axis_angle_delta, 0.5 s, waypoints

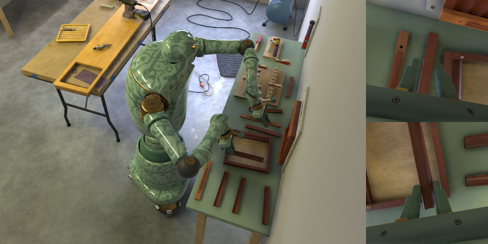R 462 -154 73, 38 3 -93, 10 -99 1, 23. L 592 86 68, 53 -2 -85, -3 -100 0, 31. Camera 534 -1089 1361, -21 61 -76, 94 33 0

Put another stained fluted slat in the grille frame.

right position: 1.3 -0.8 -1.2; rotation: 0.25 0.06 0.97 0.2; gripper: 1.3
left position: 0.0 0.0 -0.2
